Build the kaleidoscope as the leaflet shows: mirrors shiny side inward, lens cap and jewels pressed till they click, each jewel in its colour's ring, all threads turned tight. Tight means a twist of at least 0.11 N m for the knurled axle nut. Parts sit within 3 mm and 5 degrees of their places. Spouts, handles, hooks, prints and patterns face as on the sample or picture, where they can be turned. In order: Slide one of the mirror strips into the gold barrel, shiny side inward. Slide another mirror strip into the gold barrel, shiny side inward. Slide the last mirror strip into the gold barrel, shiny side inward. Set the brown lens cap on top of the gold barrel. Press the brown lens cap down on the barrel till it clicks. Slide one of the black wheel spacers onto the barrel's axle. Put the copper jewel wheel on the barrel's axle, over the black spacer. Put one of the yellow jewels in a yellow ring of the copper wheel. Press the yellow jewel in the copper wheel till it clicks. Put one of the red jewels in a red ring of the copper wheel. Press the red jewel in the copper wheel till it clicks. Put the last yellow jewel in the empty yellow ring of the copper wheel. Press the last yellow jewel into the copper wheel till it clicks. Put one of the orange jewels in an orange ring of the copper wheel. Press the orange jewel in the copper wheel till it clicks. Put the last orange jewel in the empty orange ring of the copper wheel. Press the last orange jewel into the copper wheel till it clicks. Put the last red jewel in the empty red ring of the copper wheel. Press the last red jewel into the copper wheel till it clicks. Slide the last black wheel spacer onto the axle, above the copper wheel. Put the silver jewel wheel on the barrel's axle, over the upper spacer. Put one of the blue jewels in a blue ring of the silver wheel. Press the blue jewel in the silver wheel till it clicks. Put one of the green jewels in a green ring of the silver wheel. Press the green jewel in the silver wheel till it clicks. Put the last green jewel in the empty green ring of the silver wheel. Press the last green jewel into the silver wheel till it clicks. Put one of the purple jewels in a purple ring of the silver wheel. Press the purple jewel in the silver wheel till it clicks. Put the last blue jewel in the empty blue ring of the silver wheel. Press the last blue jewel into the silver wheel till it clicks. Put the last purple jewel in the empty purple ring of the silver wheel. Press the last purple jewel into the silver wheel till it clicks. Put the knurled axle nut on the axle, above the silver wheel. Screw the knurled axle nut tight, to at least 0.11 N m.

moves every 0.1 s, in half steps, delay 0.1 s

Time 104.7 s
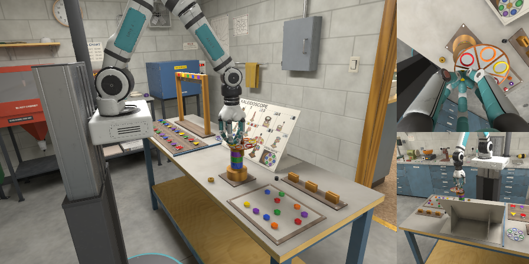C519 R532590478501600500528500404008t500488647i511496647m507510647r492510647l488496647e470447470

R497462497t500501499m501500500r503499499
R500432494500502500500t500500499i500501499m501501500r502500499l502501498
R511426482500506500500t500495499i504499499m503504499r497503499l496499499
R526442464500508500500t500492500i507497499m504506499r494506499l492497499
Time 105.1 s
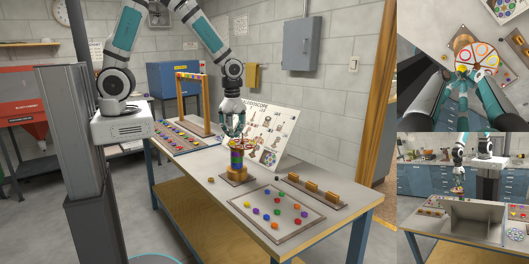C519 R532581477500600500527500404009t500488646i512496647m508511647r494510647l489497647e464444469

R547472443500510500500t500489501i510496500m506508500r493509500l489496501
R560498426500510500500t500490500i510496500m506509500r493509500l489496500
R567520420500510500500m504506500l493497500
R565534421500512500500t500497500l496499500
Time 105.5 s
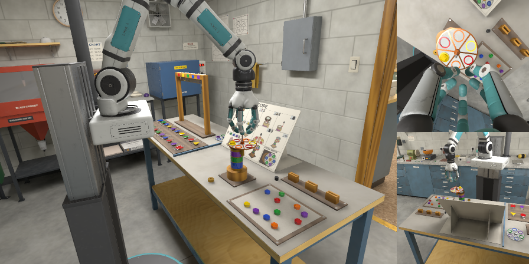C519 R543576465500600501520501402031t500476647i522493646m514519646r486519646l478493646e466445465

R559550427498512501500
R553562435497510499500
R545576444499510498500
R539584450499510498500
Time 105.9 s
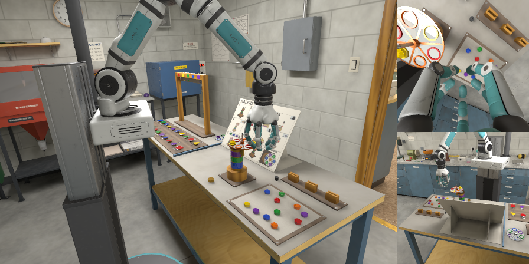C519 R556588450499600500512500401036t500474647i524492646m515521646r485521646l476492646e481454459

R532590456499510498500
R530592463499510498500
R527590466499510498500
R524580471499508498500
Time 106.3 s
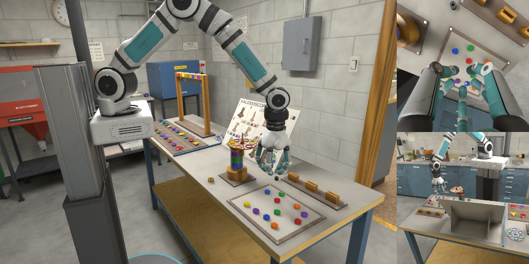C519 R564610440499600501503501400036t500474647i524492646m515521646r485521646l476492646e498471452

R513560481
R502538493
R498516501
hold
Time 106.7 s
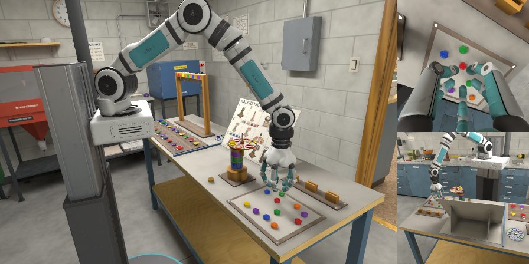C519 R566619437500600500501500400036t500474647i524492646m515521646r485521646l476492646e502478450

hold
hold
R498512501500502500500t500502500i499501500m499499500r501499500l501500500
R498528501t500503499i497501499m498497499r502497499l503501499
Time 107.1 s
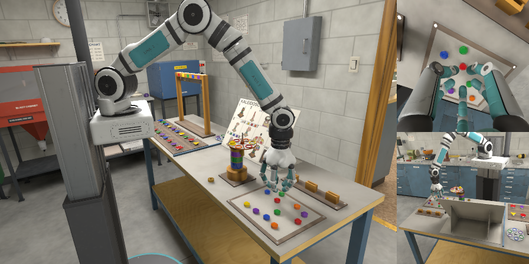C519 R566620437500600500501500400036t500474647i524492646m515521646r485521646l476492646e502478450

R498548501500502500500t500506497i493503497m495493497r505493497l508502497
R497558499t500501500i501500500m500501500r500500501l500499500
R497548499t500498501i502500501m501502501l498499501
R497532499t500498502i502499502m501502502r499502502l498500502
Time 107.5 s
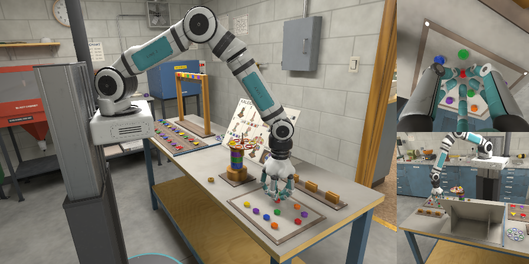C519 R566631437500600500500500400028t500478646i521493645m513518645r487518646l479493645e506485449

R500514500t500503500i498501501m499498501r502497500l502501501
R498504501500498500500t500505500i496501501r503496500l504502501
Rt500505500i496501500m497496500r503496500l505502500
Rt500504500i495501500m497496500r503496500l505502500
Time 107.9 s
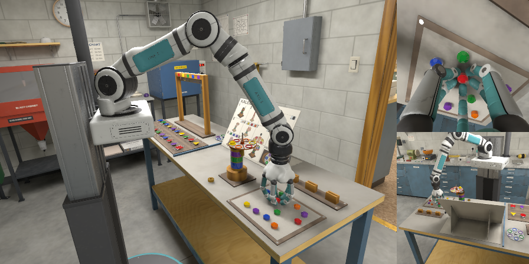C519 R566633437500600500501500400025t500480646i521493647m513517647r488517647l480493647e507488449

Rt500505500i495502500m497496500r503495500l506502500
Rt500505500i495502500m497496500r503496500l505502500
Rt500500499i497501500m500499500r500500499l501500500
Rt500503498i495501497m496495497r504495497l505502497
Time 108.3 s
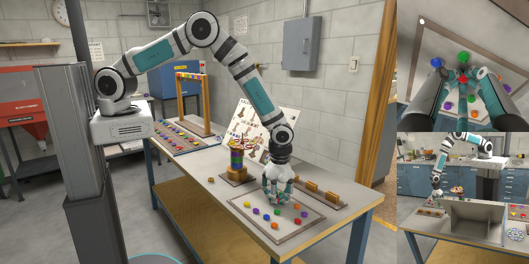C519 R566633437500600500501500400019t500483648i517495648m511515648r490514648l484495648e507488449

R498498501t500507496i490503494m494491494r507491494l510503494
R496486501t500510495i488504492m492489492r509488492l513504492
R496470501i488504493r508489493
R495450504
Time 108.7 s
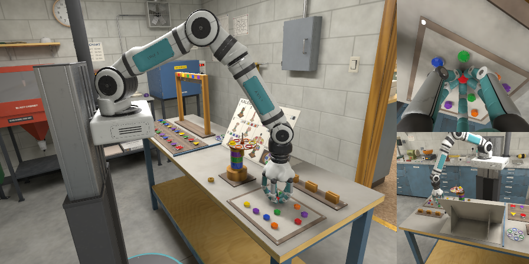C519 R566632437500600500501500400017t500484646i516495646m510514646r491513647l485495647e507487449

R492434509500502500500t500508496m493490494
R486416517500504500500
R481406525500506500500
R474402531500508500500
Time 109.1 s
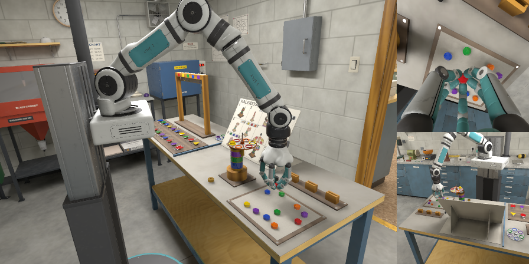C519 R564616440500600500499500400017t500484646i516495646m510514646r491513647l485495646e502477451

R468406538500508500500
R466410544500506500500
R463416549501506502500
R459422555501506502500
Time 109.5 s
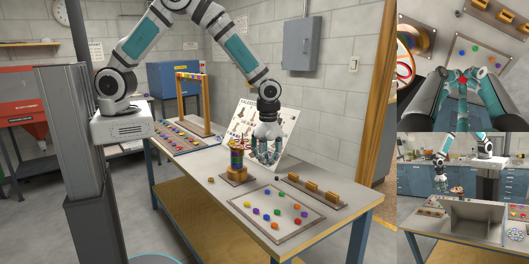C519 R558597449501600500494500400017t500484646i516495646m510514646r491513647l485495646e489461457

R454426559501508502500
R454434561
R458444558500506500500
R468460544
